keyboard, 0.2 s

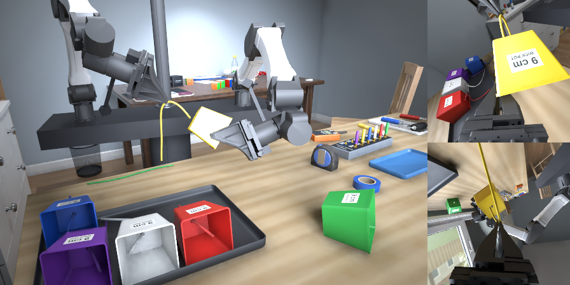R -131 140 722, 89 41 19, -1 -39 92, 2. L -4 223 679, -93 34 -14, -1 36 93, 1. Camera 364, -1 34 94, 100 3 0

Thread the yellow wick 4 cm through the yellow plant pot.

R> d1 r2 w2 i1 l1 x2 L> x1
